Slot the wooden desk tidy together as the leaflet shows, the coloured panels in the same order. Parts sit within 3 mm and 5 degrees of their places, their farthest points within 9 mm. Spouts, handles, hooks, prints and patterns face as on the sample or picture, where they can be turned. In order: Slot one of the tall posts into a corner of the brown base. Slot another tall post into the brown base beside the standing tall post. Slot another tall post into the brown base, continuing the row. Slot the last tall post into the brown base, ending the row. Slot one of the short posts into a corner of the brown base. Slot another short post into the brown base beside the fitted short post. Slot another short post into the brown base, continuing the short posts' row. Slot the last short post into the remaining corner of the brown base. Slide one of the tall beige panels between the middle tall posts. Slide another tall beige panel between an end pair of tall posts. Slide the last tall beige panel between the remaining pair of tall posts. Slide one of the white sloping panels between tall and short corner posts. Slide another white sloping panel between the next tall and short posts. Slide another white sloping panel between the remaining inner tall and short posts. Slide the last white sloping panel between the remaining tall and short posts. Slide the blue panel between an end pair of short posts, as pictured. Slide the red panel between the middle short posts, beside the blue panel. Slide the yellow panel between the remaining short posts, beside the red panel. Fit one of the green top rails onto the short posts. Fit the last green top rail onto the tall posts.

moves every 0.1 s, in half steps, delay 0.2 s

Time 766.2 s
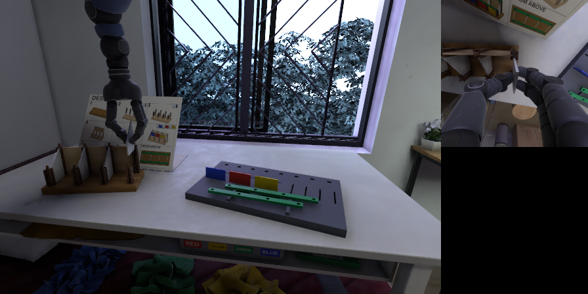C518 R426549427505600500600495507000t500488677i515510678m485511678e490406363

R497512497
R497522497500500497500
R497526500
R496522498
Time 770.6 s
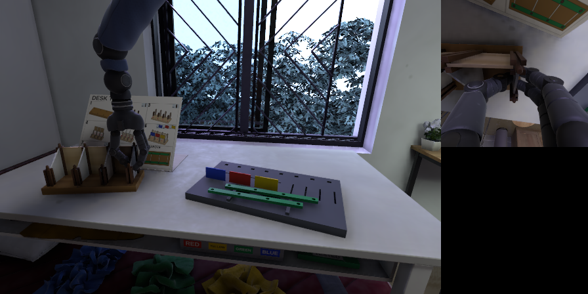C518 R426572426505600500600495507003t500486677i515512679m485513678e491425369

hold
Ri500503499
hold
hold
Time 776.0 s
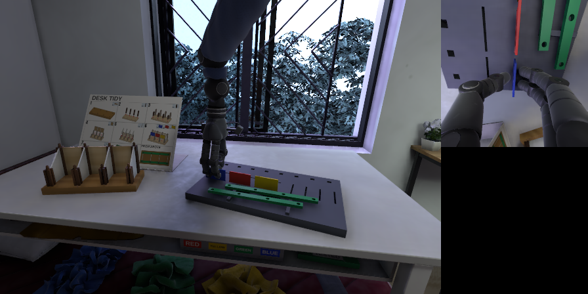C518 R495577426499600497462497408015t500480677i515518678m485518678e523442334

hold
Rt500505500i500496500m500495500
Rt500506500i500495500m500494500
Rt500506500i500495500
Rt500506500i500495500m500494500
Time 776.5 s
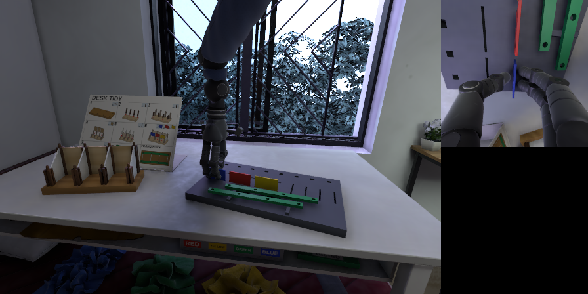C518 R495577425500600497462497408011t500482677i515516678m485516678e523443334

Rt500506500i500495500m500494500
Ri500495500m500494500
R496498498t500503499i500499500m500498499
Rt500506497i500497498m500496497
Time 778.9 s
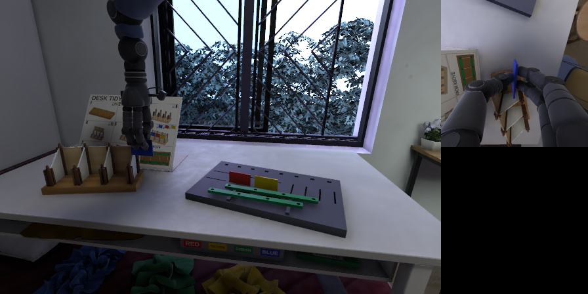C518 R430549418501600497488497401000t500489677i515512678m485511678e506425354

R390480487498486501500e429452556
R389480488498488501500
R390482487500488500500
R390486487501486502500
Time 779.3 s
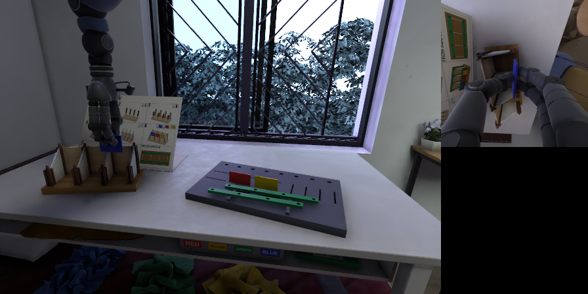C518 R410546416501600496496496400000t500489677i515512678m485511678e491417366

R393496487500486503500e437502550
R402510488498488501500
R419524489500492500500
R442536492500494500500
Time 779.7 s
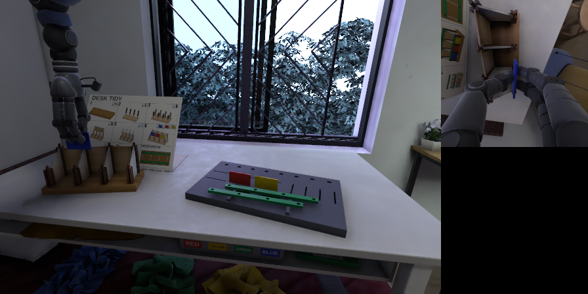C518 R388545413501600497506497400000t500489677i515512678m485511678e477417378

R469538495
R486530496
R493520498
hold
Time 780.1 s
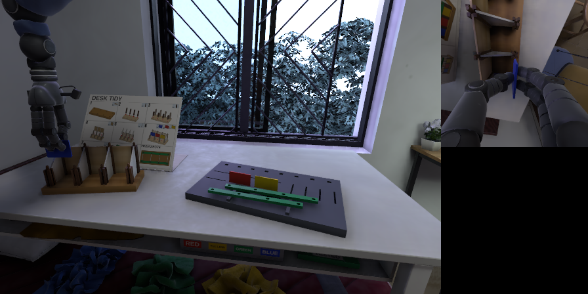C518 R378553411501600496509496401000t500489677i515512678m485511678e470423383

hold
hold
R499498498
hold
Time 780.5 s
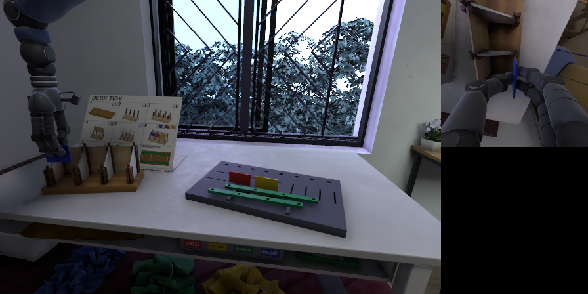C518 R377554412501600496509496401000t500489677i515512678m485511678e470424384

hold
hold
R499502498
R499504498497500500500
R499508498494500500500
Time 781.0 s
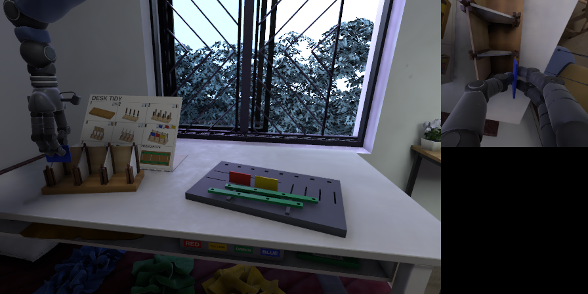C518 R378554412501600496509496401000t500489677i515512678m485511678e470424384

R499510498493500498500
R499512498
R499512498
R499510498
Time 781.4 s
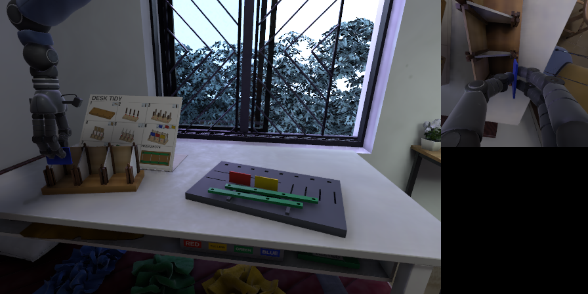C518 R378557412502600492509492401000t500489677i515512678m485511678e469426385

R499508498
hold
hold
hold
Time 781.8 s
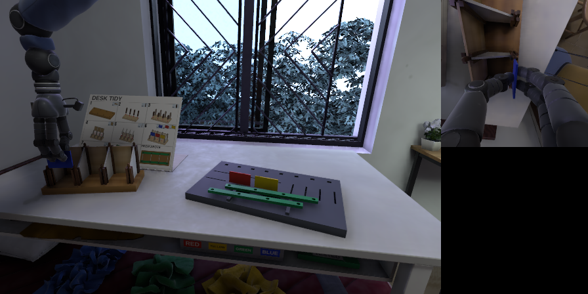C518 R378559411502600492509492401000t500489677i515512678m485511678e469428385

hold
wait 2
R494498500502502499500
R494500500
hold
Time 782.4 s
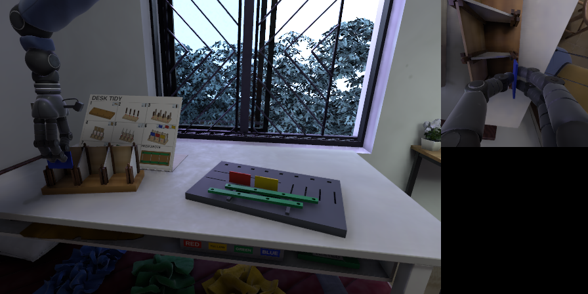C518 R378559412502600493509493401000t500489677i515512678m485511678e469427385

hold
R497498500
Rt500505498i500495498
hold
hold
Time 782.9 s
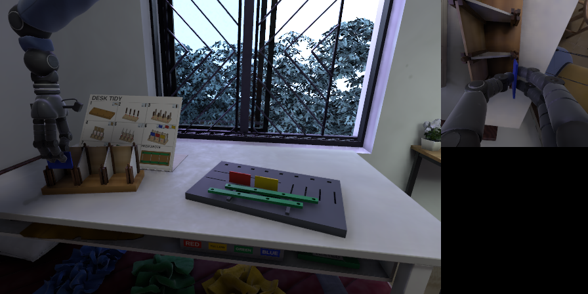C518 R378559412502600493508493401000t500489677i515512678m485511678e468428386

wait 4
R499500498
R499504498e504502499
R497508497e503504500
R497508497e501508502
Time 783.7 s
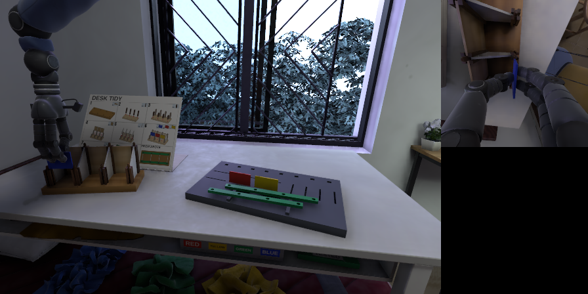C518 R378560412502600493508493401000t500489677i515511678m485511678e468428386

R499506498e503506500
R497504500
R497502500
hold
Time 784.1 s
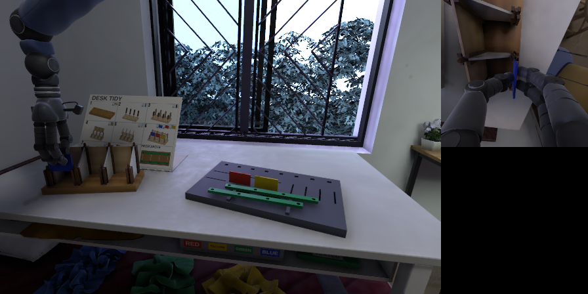C518 R378562412502600493508493401000t500489677i515511678m485511678e468428386

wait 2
R497506497
R499518498500498500500
R499532498500496500500
R498540501500496500500
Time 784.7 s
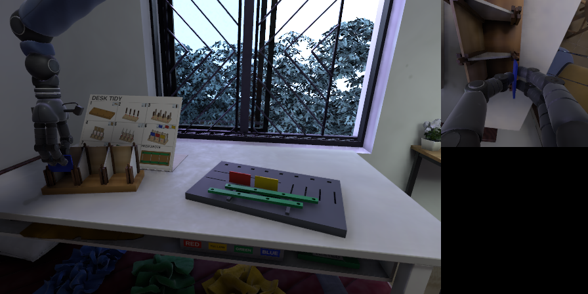C518 R378563412502600493508493401000t500489677i515511678m485511678e468430386

R498538501
R499530498500498500500
R497520497
R497514500
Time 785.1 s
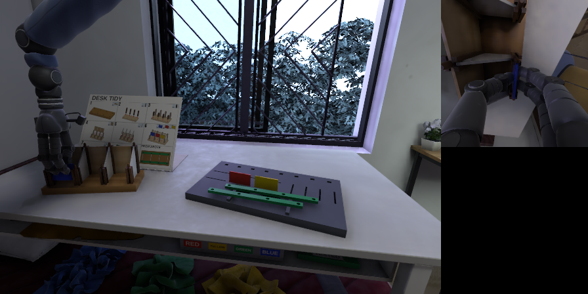C518 R378572412502600493511492401000t500489677i515511678m485511678e467436388

R497506500
hold
R499500498
hold
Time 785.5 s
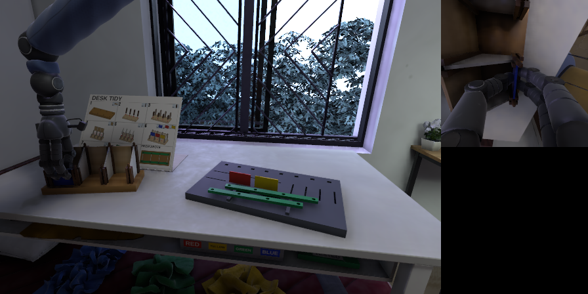C518 R378573412502600493511493401000t500489677i515511678m485511678e467437388

Rt500504498i500496498m500497499
Rt500501500i500499500m500499500
R499498498t500499500i500501500m500501500
Rt500498500i500502500m500502500
Rt500497500i500504500m500504500
